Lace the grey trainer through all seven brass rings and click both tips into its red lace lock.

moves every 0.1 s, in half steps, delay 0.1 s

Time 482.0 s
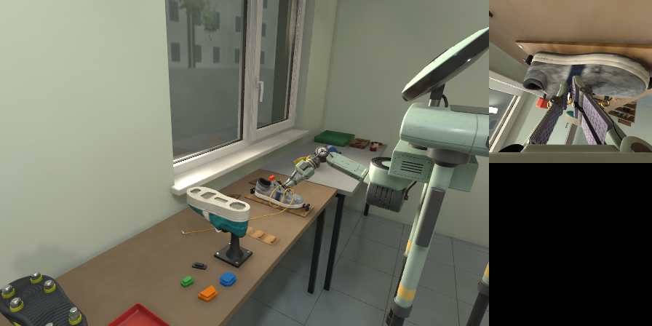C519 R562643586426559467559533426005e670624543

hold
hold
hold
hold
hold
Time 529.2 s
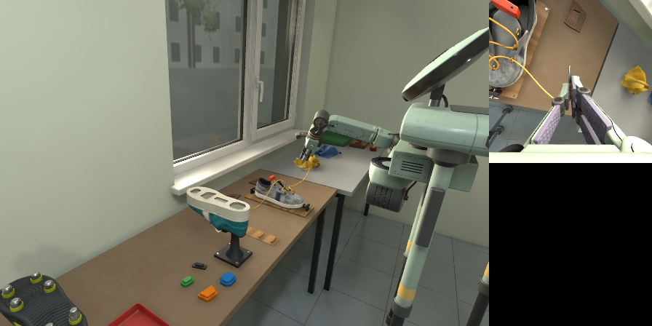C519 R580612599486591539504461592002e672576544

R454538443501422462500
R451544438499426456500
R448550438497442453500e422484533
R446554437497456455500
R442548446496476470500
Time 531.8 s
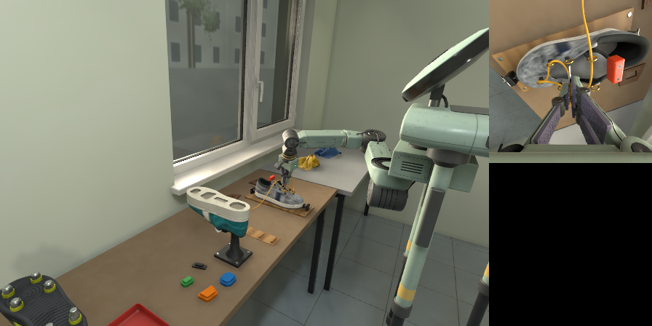C519 R558633577505595531436479574002e645574555

hold
hold
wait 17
R491504493500496500500
R484506489497492502500
R481510488487488513500
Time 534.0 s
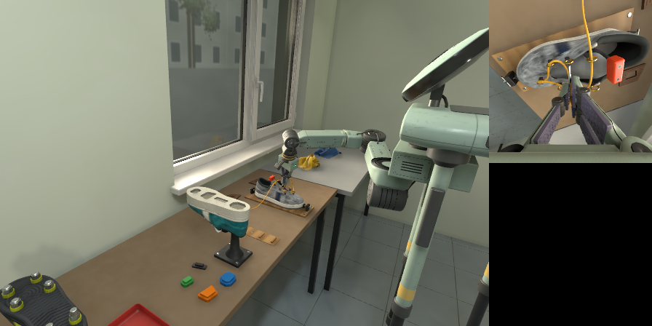C519 R556634577504595531435479573002e644575555

R485512495478492525500
R489512497479508527500
R490508495485526518500
R490502492493530509500
R488500488498526504507
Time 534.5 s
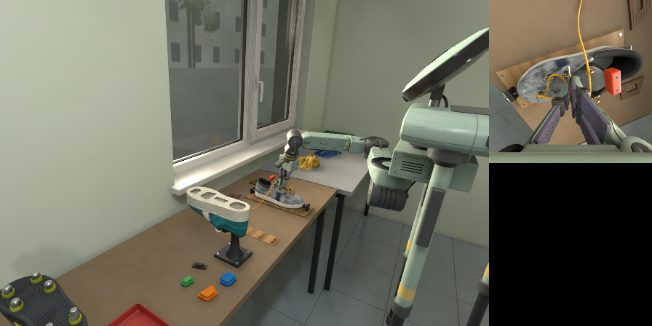C519 R554636575490598518444479580002e650582555

R487500489499514503500
hold
R500500500
R502498499
R501488497
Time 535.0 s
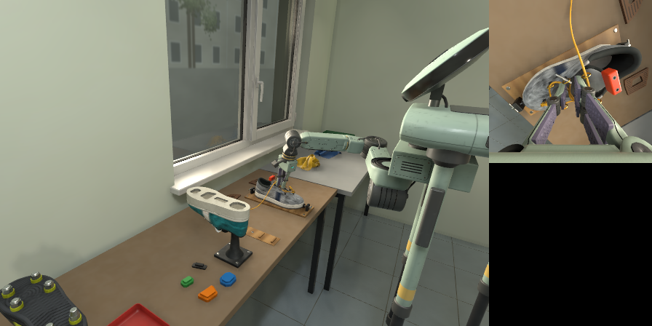C519 R552636574490598518451479585013e648582556

R502476496502494496500
R502476496512480486500
R500484496522466478500
R496492498524462474500
R497496499522462475500
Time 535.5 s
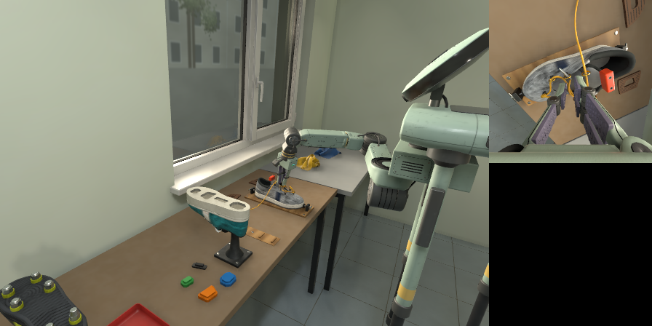C519 R552632573496596527436477573013e644575555

R498496501517470482500
R499498498513480487500
R500498500509488492500
R500498500504492495500
R500500500501496497500
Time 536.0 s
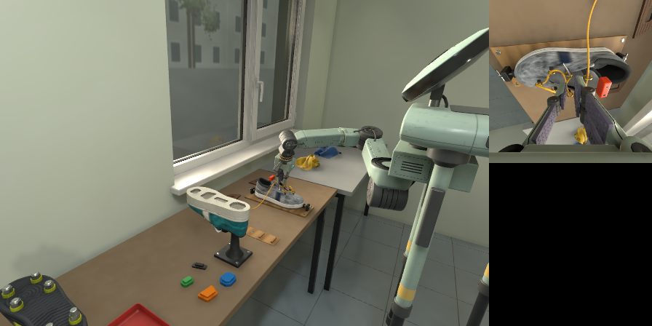C519 R552631573502592539420479556013e641570555

R500500500501498497500
R500500500502498499500
R500500500
hold
hold
